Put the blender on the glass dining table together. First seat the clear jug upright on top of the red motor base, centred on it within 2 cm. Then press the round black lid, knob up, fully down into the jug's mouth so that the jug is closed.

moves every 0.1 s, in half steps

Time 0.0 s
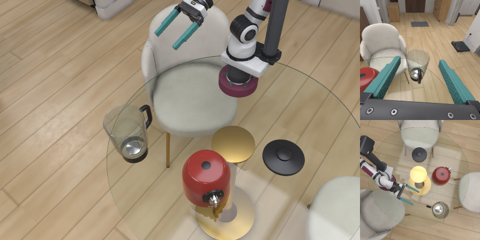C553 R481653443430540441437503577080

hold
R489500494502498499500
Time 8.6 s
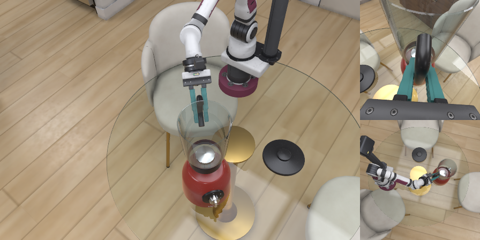C553 R507684388508565424400501490018

R502502499493500499500
R502516499492500497500
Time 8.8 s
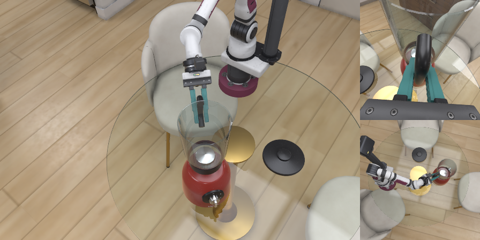C553 R507685388508564423400501490018

R502528499493500499500
R500532500493500499500
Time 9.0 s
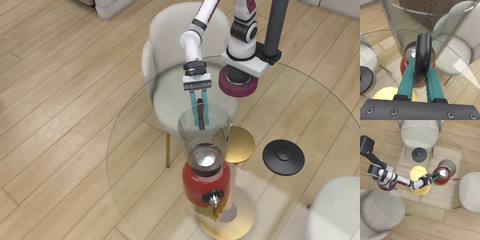C553 R507689387508562422400501491018

R501530502
R501522502
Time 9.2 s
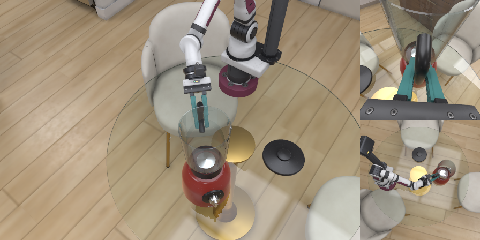C553 R507692387509561422400502490018

R500512500
hold
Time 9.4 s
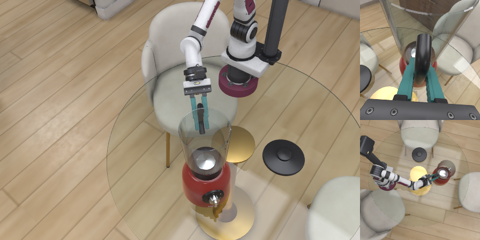C553 R507693387509561421400502490018

hold
hold
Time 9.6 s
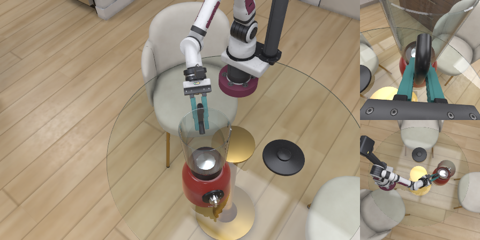C553 R507693387509561421400502490018

R500500500502500499522
hold
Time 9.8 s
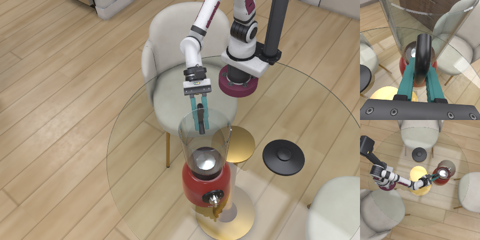C553 R507693387509562422400502490022

hold
hold
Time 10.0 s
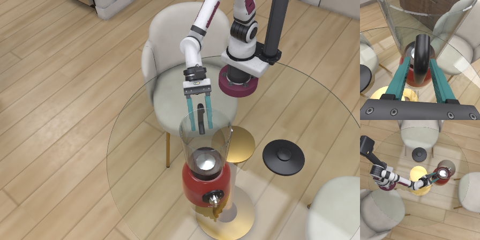C553 R507693387509562422400502490040

hold
hold
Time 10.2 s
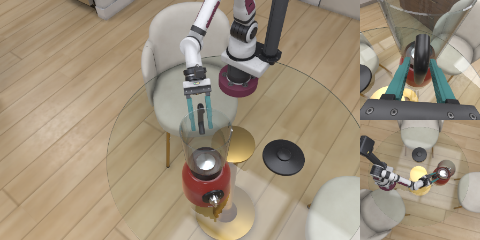C553 R507693387509562422400502490040

hold
hold
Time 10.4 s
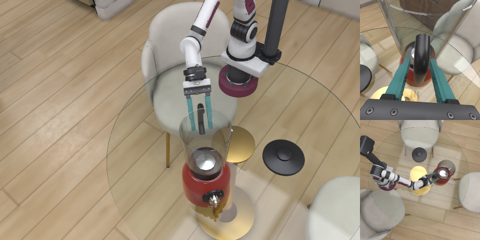C553 R507693387509562422400502490040

R499498522500500500540
R498494549
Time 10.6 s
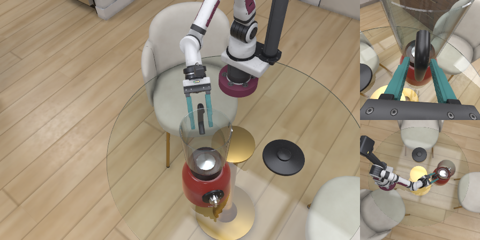C553 R507693390509562422400502490049

R494488579
R496484594500498500500
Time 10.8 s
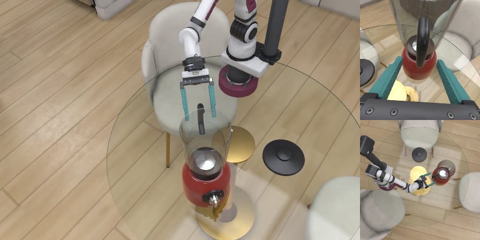C553 R506691399509561421400502490078

R516468587500490500500
R544454566503482501500
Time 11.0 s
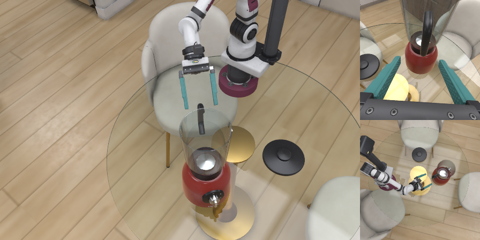C553 R509687407512561421401502487080

R576452528504474500500
R597460492504470500500
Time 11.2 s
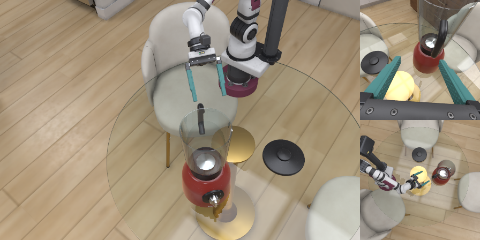C553 R514684410516562423402501481080

R610480471503466501500
R612500466503466501500
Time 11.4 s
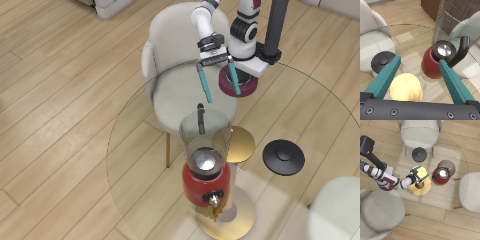C553 R528681406526563427406500467080

R611524469502466499500
R608544472502466499500
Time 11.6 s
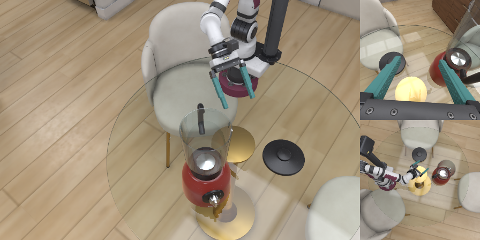C553 R539684403533564431410501457080

R600560478502466499500
R592570481500466500500
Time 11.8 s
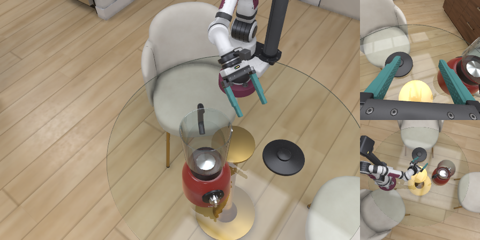C553 R549691401541565436415501447080

R585580484500466500500
R579586487501468502500
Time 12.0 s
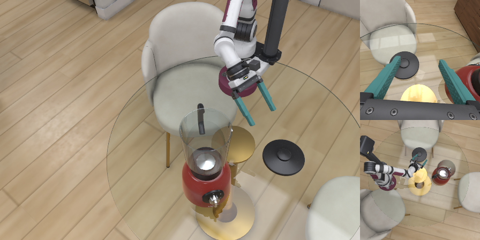C553 R557699399548565441422500437080

R574590489501468502500
R570594491501468502500
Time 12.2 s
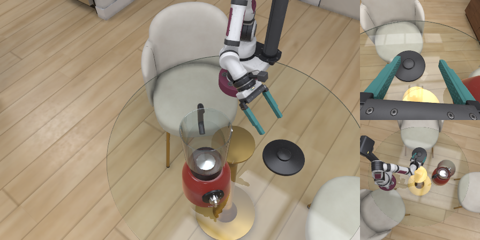C553 R565709398553566447429500429080

R565594493500468500500
R557590496500470500500
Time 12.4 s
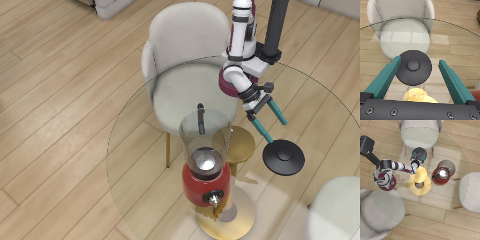C553 R571718397559566453437500422080

R543574498501476502500
R530554500501484502500
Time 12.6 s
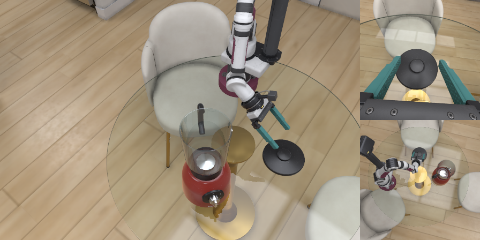C553 R575725397562567458444500417080

R515528500500492500500
R506510499500496500500
